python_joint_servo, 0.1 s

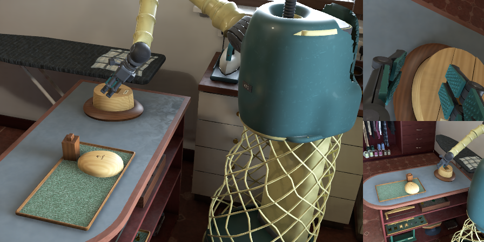R joints 147 62 12 135 51 68 111, 596 -454 947, 45 -40 -80, -59 -80 6, 60. Torso joints 655. Base. Camera 1285 1393 1917, -43 -75 -50, -88 47 5
arm.servo_j([2.564, 1.077, 0.213, 2.360, 0.885, 1.191, 1.935])
arm.gripper.move(0.060)
torso.move(0.655)
base.move(0.000, 0.000, 0.000)

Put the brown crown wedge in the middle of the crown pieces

arm.servo_j([2.539, 0.969, 0.269, 2.292, 1.056, 1.061, 1.696])
arm.gripper.move(0.058)
